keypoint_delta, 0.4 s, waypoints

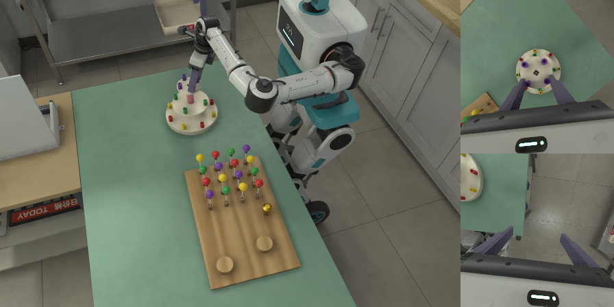R -131 916 1494, 0 100 0, -29 0 96, 128. L -133 964 1084, -25 97 6, 26 1 97, 64. Base. Camera 1148, 0 79 62, 100 0 0

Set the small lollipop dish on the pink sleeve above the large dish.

R500500500 L500514499498501493502501510
